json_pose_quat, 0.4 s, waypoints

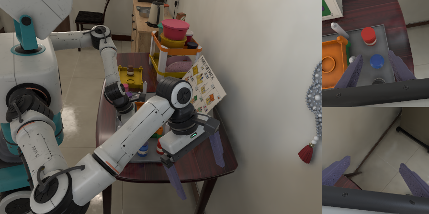R 427 -546 1110, 33 -26 -91, -94 -22 -27, 128. L 451 -139 890, 47 -17 -87, -33 -94 0, 66. Base. Camera 94 -864 1626, 41 71 -58, 90 -42 12
{"right": {"position": [0.427, -0.546, 1.110], "rotation": [0.003, -0.752, 0.623, -0.216], "gripper": 0.128}, "left": {"position": [0.451, -0.139, 0.890], "rotation": [0.044, 0.952, -0.163, 0.255], "gripper": 0.066}, "base": [0.000, 0.000, 0.000]}

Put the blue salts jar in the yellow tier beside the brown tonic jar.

{"right": {"position": [0.427, -0.546, 1.109]}, "left": {"position": [0.452, -0.140, 0.818], "rotation": [0.048, 0.952, -0.166, 0.253]}}
